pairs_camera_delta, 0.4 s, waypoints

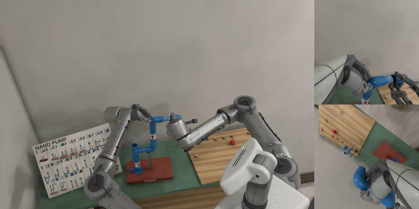R 80 71 1466, -13 -57 81, 2 81 58, 26, tips 15 29 134, 26 71 135, 6 72 135, -11 47 60. L -41 72 1452, 73 49 48, 14 58 -80, 13, tips 16 -36 135, 26 -64 135, 6 -65 135, -11 -44 71. Base. Camera 1300, -6 -81 -58

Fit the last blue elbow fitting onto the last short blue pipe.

R: position x=-6 y=+0 z=+3 rotation rx=+1.7 ry=+0.1 rz=+1.1 grip=-15 thumb thumb_x=-1 thumb_y=+24 thumb_z=-8 index index_x=-2 index_y=-12 index_z=-3 middle middle_x=+0 middle_y=-11 middle_z=-4 ring ring_x=+0 ring_y=-1 ring_z=+0 | L: position x=+0 y=+0 z=+0 rotation rx=+0.0 ry=+0.1 rz=+0.0 thumb thumb_x=+0 thumb_y=+0 thumb_z=+0 index index_x=+0 index_y=+0 index_z=+0 middle middle_x=+0 middle_y=+0 middle_z=+0 ring ring_x=+0 ring_y=+0 ring_z=-1 | base forward=+0 left=+0 turn_left=+0.0
